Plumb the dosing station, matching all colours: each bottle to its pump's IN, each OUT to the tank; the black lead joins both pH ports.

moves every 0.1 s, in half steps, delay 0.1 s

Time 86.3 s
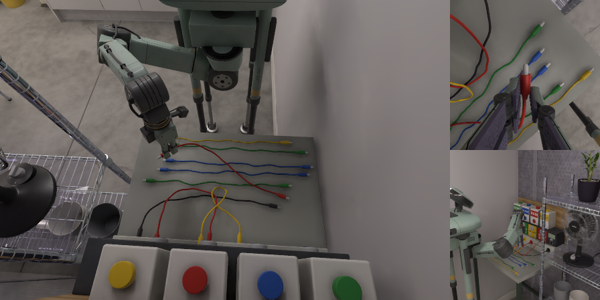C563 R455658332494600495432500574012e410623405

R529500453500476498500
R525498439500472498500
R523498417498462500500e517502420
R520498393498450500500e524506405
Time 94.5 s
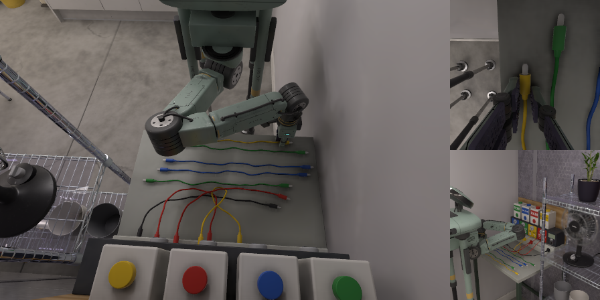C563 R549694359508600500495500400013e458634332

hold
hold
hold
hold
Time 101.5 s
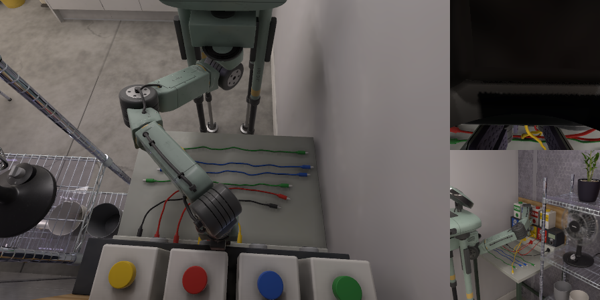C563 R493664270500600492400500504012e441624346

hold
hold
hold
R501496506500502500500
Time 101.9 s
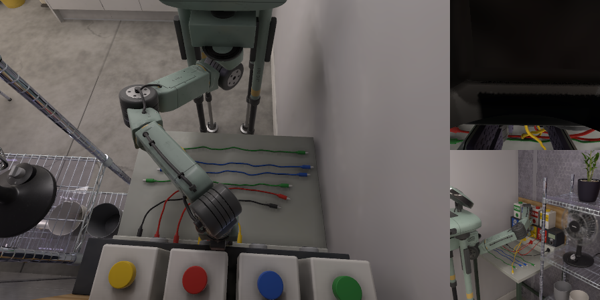C563 R493664270500600492400500504022e441624346

R503482524500506500500
R502470550500516500500
R497468579502532500500e469468548
R489476600502546500500e459462565
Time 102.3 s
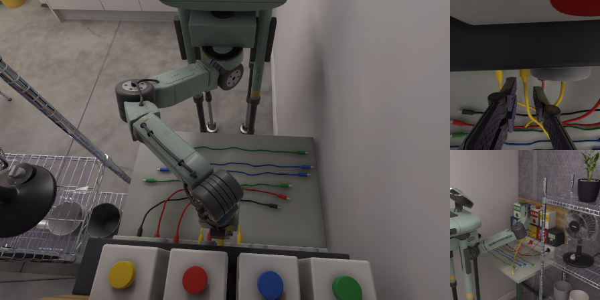C563 R493659280499600492401500517022e437620352

R469486604502554500500e445488568
R451494604502556500500e437508571
R436504598502556500500
R428508594502558500500
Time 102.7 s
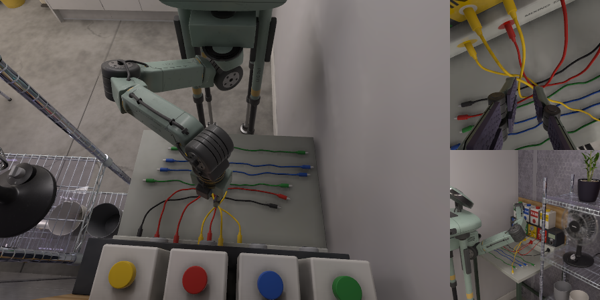C563 R486658299496600492413501549022e428618363

R426510593502558500500
R426512591502556500500e458494609
R428512591502556500500e466494612
R428512591502556500500e470508610
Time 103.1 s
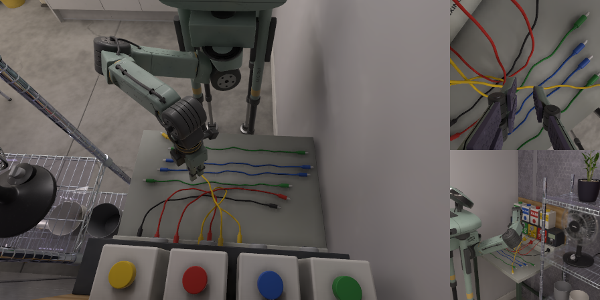C563 R471660319493600494441501580022e417618385

R428514591502558500500e472522608
R426514593502558498500e481522615
R426512593502558498500e492516624
R428512591502556500500
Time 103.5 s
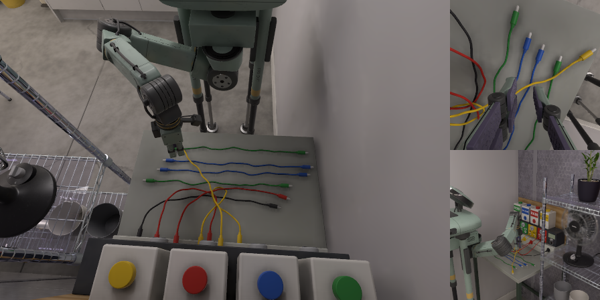C563 R453663340493600497484501599022e411622417

R428514591502556500500
R429514588502554500500
R440518577502548500500
R450524560502540500500
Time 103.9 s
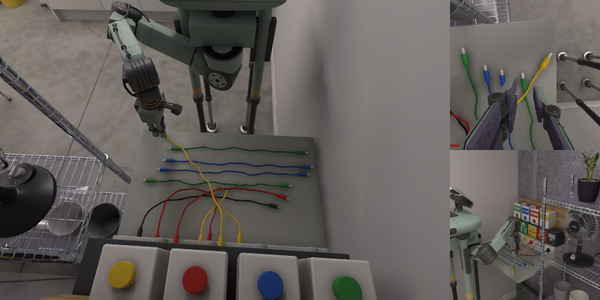C563 R439666359493600501522501597022e414627441

R472528535502526500500
R489526513502514502500
R498516500502506502500
hold
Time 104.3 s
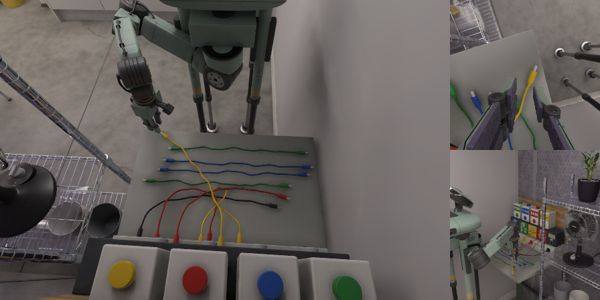C563 R435671363493600502535500594022e416629447

hold
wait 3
R500500502
hold
hold
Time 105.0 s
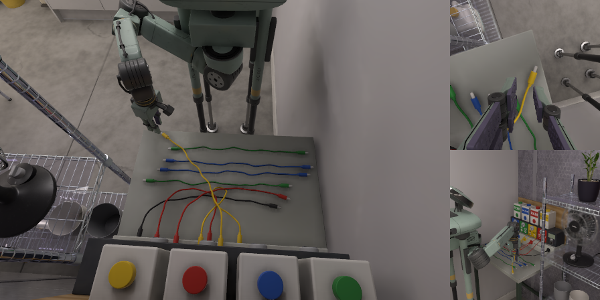C563 R435671363492600503535500594022e415629447

R500504500500502500500e503496508
R506526501500514500500
R513550505500530498500
R517568504498540498500
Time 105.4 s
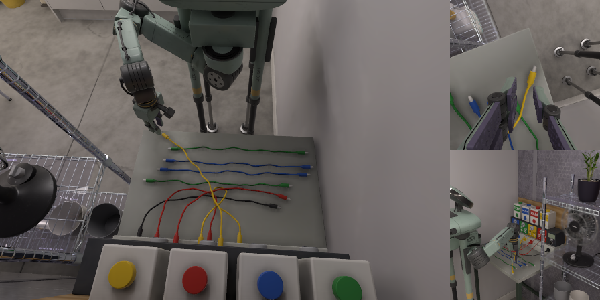C563 R436675364493600503542500591022e416628447

R519574504498540498500
R515564504500528500500
R508550503500514500500
R504538500e498506500
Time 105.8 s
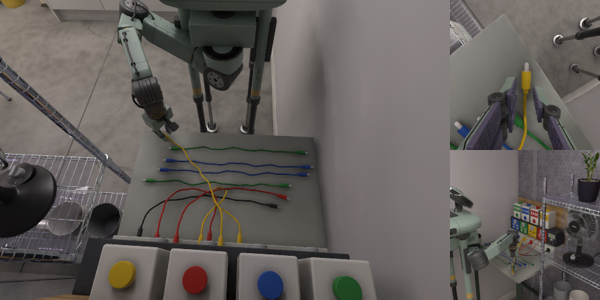C563 R439689364494600505563500578022e416630448

R500528500498502500478
R500514500
R500504500500500500500
hold
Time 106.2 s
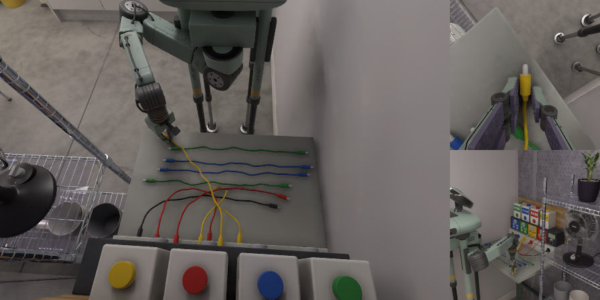C563 R439694364494600504564501577014e415632448

hold
hold
hold
hold
